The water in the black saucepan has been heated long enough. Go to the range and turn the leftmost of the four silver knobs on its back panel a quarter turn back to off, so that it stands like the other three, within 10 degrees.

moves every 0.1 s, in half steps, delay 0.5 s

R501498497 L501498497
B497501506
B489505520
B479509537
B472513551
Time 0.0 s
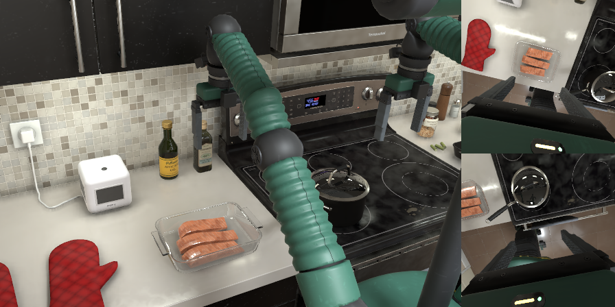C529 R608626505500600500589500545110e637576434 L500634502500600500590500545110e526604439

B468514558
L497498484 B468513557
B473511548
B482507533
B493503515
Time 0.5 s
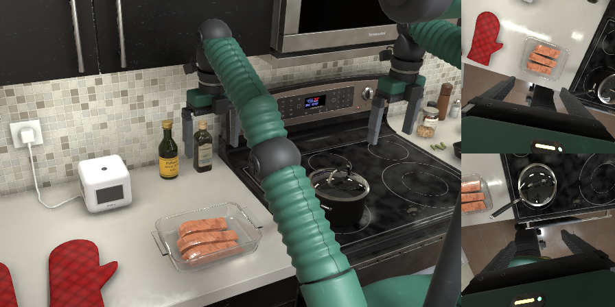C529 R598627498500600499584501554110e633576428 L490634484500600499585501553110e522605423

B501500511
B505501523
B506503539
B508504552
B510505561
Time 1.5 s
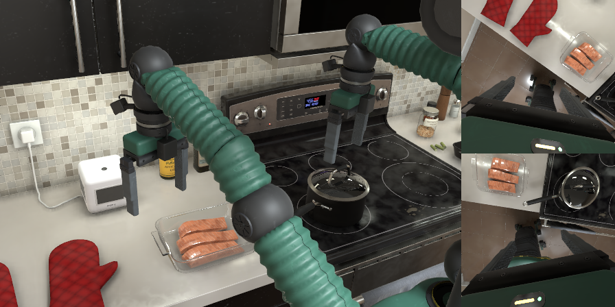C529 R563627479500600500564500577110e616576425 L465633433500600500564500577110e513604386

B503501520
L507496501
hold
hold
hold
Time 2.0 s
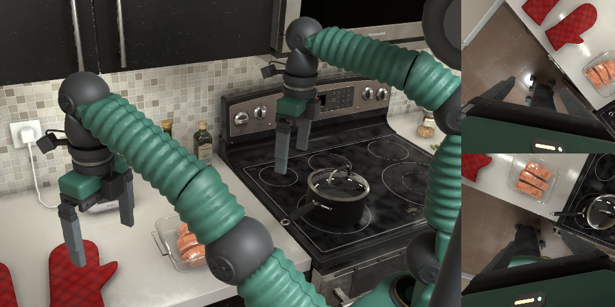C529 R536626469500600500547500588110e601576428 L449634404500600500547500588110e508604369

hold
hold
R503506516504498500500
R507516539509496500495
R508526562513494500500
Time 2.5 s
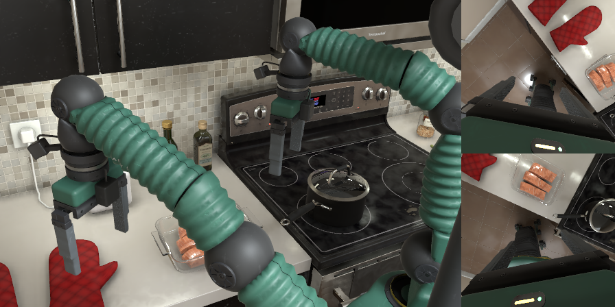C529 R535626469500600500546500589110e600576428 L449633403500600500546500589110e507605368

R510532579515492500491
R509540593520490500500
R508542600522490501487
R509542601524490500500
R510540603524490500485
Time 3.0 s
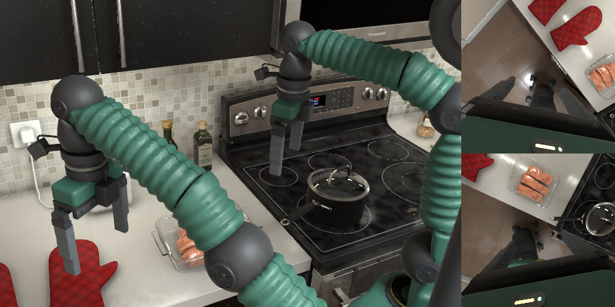C529 R536630476500600505544495590110e599576429 L449634403500600500546500589110e507605368

R507540602525488502500
R505540603525488502495
R503538604527488501500
R503538604527488501496
R501536605529486500500
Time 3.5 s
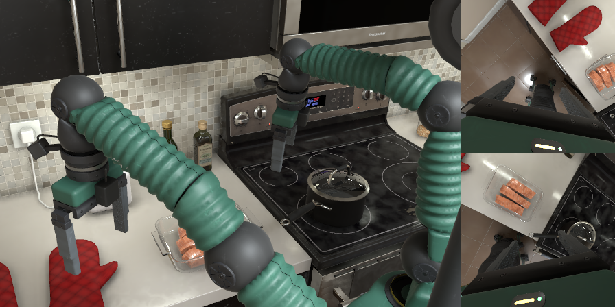C529 R538641502500597523536479591093e595577432 L449634403500600500546500589110e507605368

R500534606529486500495
R500532606531486501500
R497532605531486501494
R494532604531484501500
R493530604534484502494
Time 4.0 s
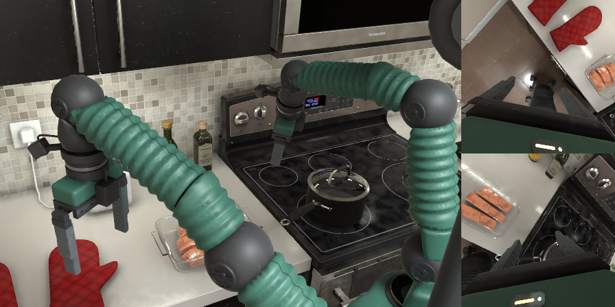C529 R539653530496590543525459588084e589579439 L449634403500600500546500589110e507605368

R491528605536484501500
R489526602536484501494
R487524598536482501500
R483520593536482501494
R481516588536482501500
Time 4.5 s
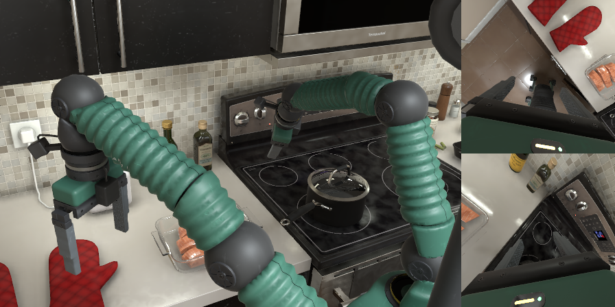C529 R538662558489576565514437576067e581584449 L449633403500600500546500589110e507605368

R480514582536482501495
R477510574538482500500
R474506569538484502500
R474504563538484502500
R473502556536482501500
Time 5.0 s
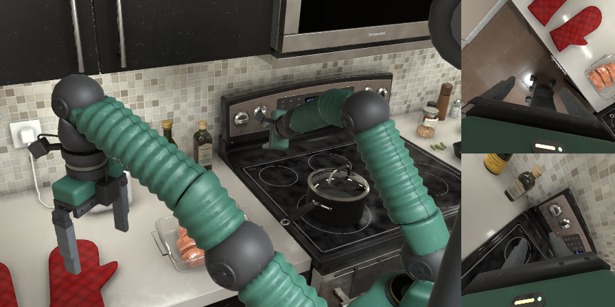C529 R535670584478553582504417555055e568596461 L449633403500600500546500589110e507604368

R474500545533484500500
R476498535529486500500
R480496524522490501500
R487494515518492501500
R491494504
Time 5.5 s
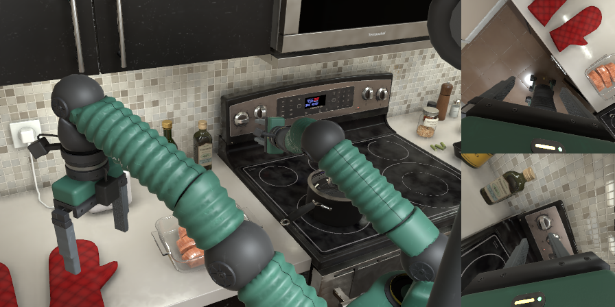C529 R529673603465526590497404527050e554618472 L449633403500600500546500589110e507604368

hold
hold
R503496497501500502500
hold
hold
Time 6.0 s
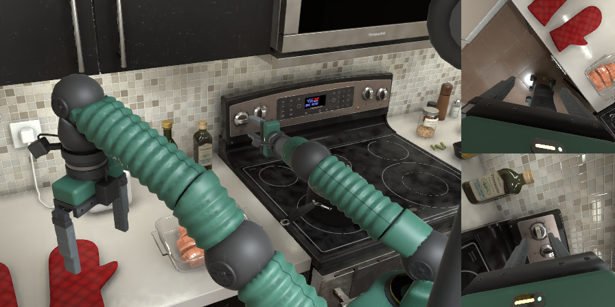C529 R525673610457511590495401510050e552632477 L449633403500600500546500589110e507604368

hold
hold
R500492496
R501490493
hold
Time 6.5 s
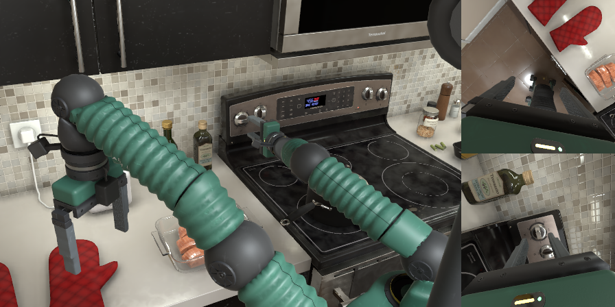C529 R525673610457510590496401509050e552632477 L449633403500600500546500589110e507604368

hold
hold
R494498511
R488500527502500499500
R482502539
R478502543501498497500
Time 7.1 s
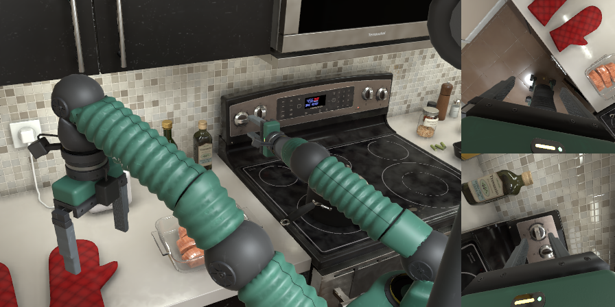C529 R525673609457510590496401509050e552631477 L449633403500600500546500589110e507604368

R480500538
R486498528500500500460
R491496515501500502460
R496496506500500500460
R498494501500500500464
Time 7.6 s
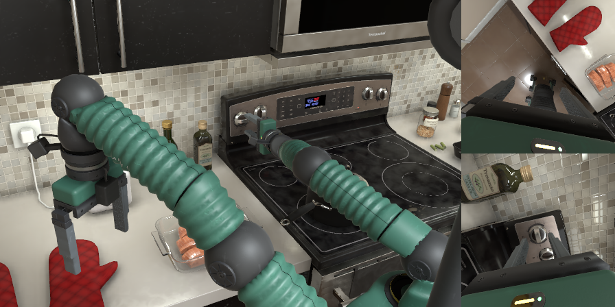C529 R521674617457510590495401509050e555638483 L449633403500600500546500589110e507604368

hold
hold
hold
hold
hold
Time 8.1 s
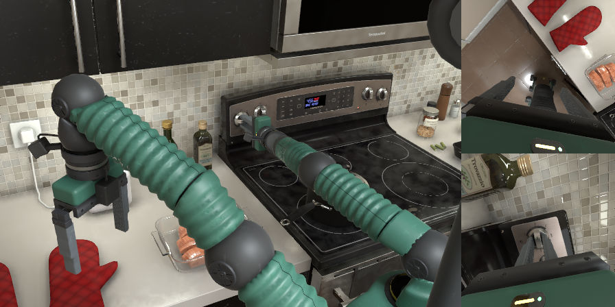C529 R519674622457510590495401509013e559643487 L449633403500600500546500589110e507604368

R501494497496502511500
R501494497489502525500
R501496497482504537500
R501496497478506548500
R501496497474506554500
R501496497472506559500
R501496497470506560500
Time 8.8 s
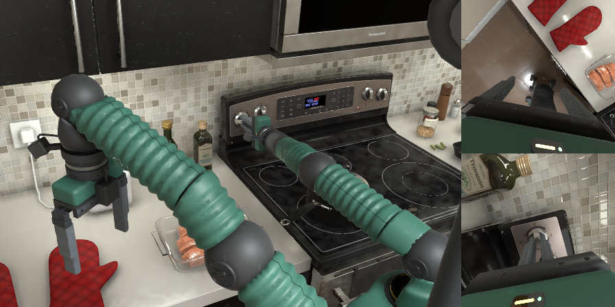C529 R519674622457510590500401511013e560643487 L449633403500600500546500589110e507604368

R501496497470506560500
R501496497470506560500
R501496497470506560500
R500496496470506560500
R500498496470506560500
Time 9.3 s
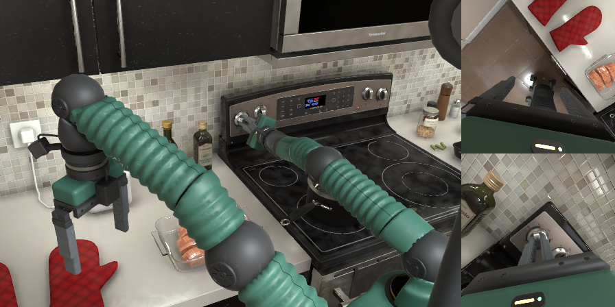C529 R519674622457510590545416531013e564639489 L449633403500600500546500589110e507604368

R500498496474506554500
R500498496477504546500
R500498496483504534500
R500498496488502523500
hold
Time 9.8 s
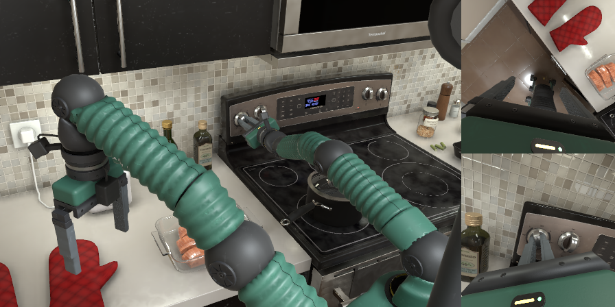C529 R519674622457510590582463543013e570636492 L449633403500600500546500589110e507604368

R500498496499500503500
hold
hold
R500498496499500498513
hold
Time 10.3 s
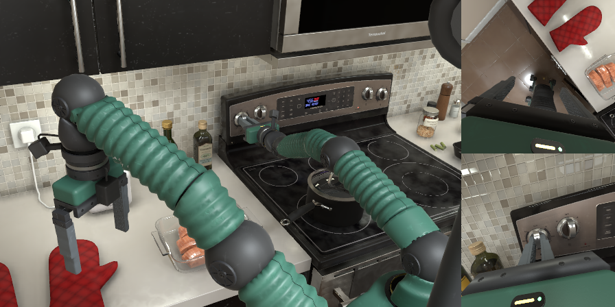C529 R519674622457510590590500543013e573636493 L449633403500600500546500589110e507604368

hold
hold
R502492495502500499518
R508492483
R514490472500500500520
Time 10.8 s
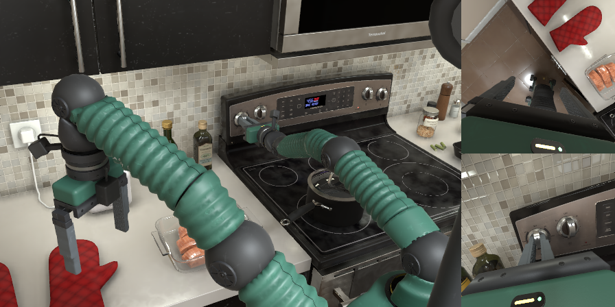C529 R519675622457510590590500543021e573635493 L449633403500600500546500589110e507604368

R523482454
R529472438
R535460427
R535450427
R531444438
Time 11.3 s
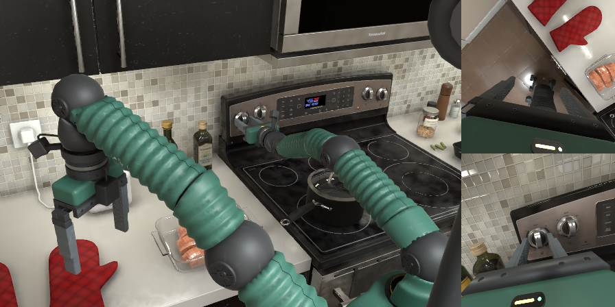C529 R520674620457510590590499543051e573631492 L449633403500600500546500589110e507604368

R525446449
R518454463
R513466475
R506480489
R502492495
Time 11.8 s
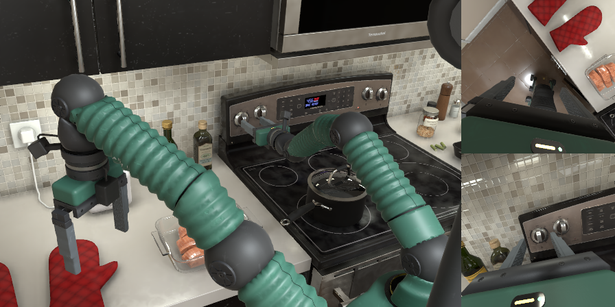C529 R527666604457510590590500543060e576610482 L449633403500600500546500589110e507604368

R501496497
hold
hold
hold
hold
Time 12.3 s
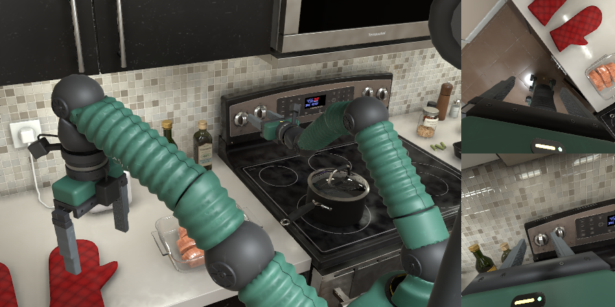C529 R530658597457510590590500543060e578602477 L449633403500600500546500589110e507605368

hold
hold
hold
hold
hold
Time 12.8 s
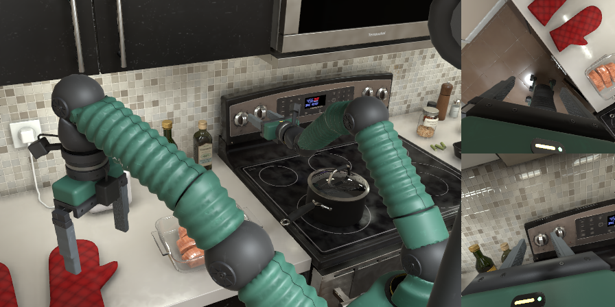C529 R530658597457510590590500543060e578602477 L449633403500600500546500589110e507604368

hold
hold
hold
hold
hold
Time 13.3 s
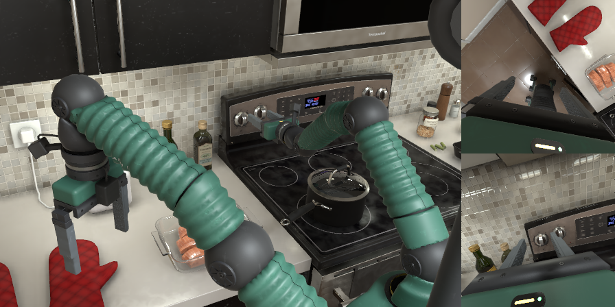C529 R530658597457510590590500543060e578602477 L449633403500600500546500589110e507604368

done
